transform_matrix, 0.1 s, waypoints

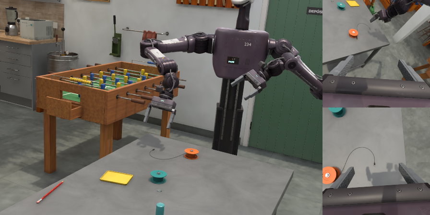R 563 -379 126, 46 -19 -86, -31 -95 5, 110. L 368 1 279, 28 -77 -57, -77 -53 35, 110. Base. Camera 2264 -188 688, -96 -10 -27, -12 99 7
right matrix: 0.830 -0.310 0.464 0.563 -0.246 -0.950 -0.195 -0.379 0.501 0.048 -0.864 0.126; gripper: 0.110
left matrix: 0.576 -0.769 0.275 0.368 -0.345 -0.535 -0.771 0.001 0.741 0.350 -0.574 0.279; gripper: 0.110
base: 0.000 0.000 0.000

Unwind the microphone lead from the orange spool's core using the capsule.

right matrix: 0.823 -0.319 0.470 0.566 -0.259 -0.947 -0.189 -0.379 0.506 0.034 -0.862 0.127
left matrix: 0.576 -0.770 0.276 0.367 -0.345 -0.534 -0.772 0.002 0.742 0.349 -0.573 0.279
